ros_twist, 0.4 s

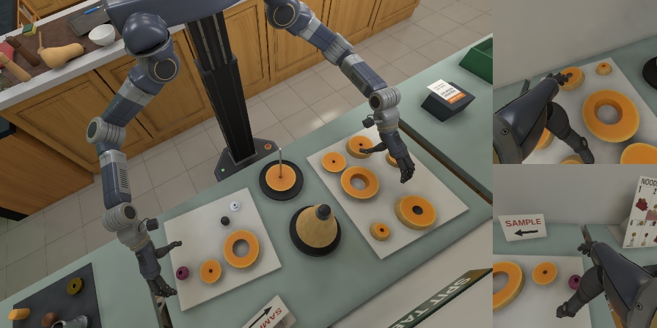R 550 -458 112, 21 40 -89, 89 -45 0, 96, tips 15 -23 117, 21 117 118, 4 117 118, -12 118 115, -28 113 96. L 582 304 81, 12 -32 -94, -98 -17 -6, 96, tips 15 36 106, 21 -130 107, 4 -130 108, -13 -131 104, -31 -124 85. Base. Camera 757 -198 866, -48 11 -87, 45 88 -14

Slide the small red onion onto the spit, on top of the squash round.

right_twist: {linear: {x: 0.005, y: -0.039, z: -0.045}, angular: {x: 0.01, y: 0.00, z: -0.12}}
right_gripper: {position: 0.096}
right_thumb: {thumb_x: 0.000, thumb_y: 0.000, thumb_z: 0.000}
right_index: {index_x: 0.000, index_y: 0.000, index_z: 0.000}
right_middle: {middle_x: 0.000, middle_y: 0.000, middle_z: 0.000}
right_ring: {ring_x: 0.000, ring_y: 0.000, ring_z: 0.000}
right_little: {little_x: 0.000, little_y: 0.000, little_z: 0.000}
left_twist: {linear: {x: 0.000, y: 0.000, z: 0.000}, angular: {x: 0.00, y: 0.00, z: 0.00}}
left_gripper: {position: 0.096}
left_thumb: {thumb_x: 0.000, thumb_y: 0.000, thumb_z: 0.000}
left_index: {index_x: 0.000, index_y: 0.000, index_z: 0.000}
left_middle: {middle_x: 0.000, middle_y: 0.000, middle_z: 0.000}
left_ring: {ring_x: 0.000, ring_y: 0.000, ring_z: 0.000}
left_little: {little_x: 0.000, little_y: 0.000, little_z: 0.000}
cmd_vel: {linear: {x: 0.000, y: 0.000}, angular: {z: 0.000}}
